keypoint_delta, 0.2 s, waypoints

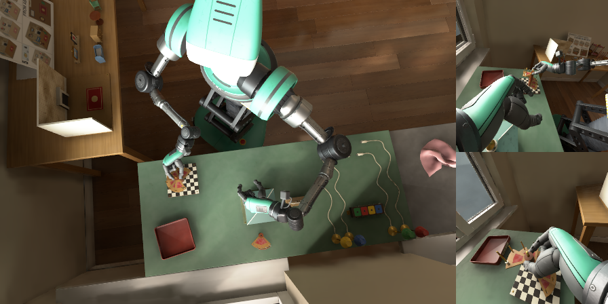R -232 1121 94, 12 67 -74, -99 1 -15, 8, tips 15 28 124, 16 59 125, 7 45 63, -10 42 56, -22 41 51. L 73 985 53, -21 67 71, 96 0 28, 28, tips 15 -17 124, 15 -77 125, 6 -44 74, -10 -40 66, -21 -39 59. Base. Camera 2022, 0 98 18, 100 0 0

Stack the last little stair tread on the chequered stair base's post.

R501506499490501498506501501t502517495i502485495m500500500r500500500l501499501 L500500499506499502497499500t500499500i500499500m500500499r500500500l500500500 B500500500
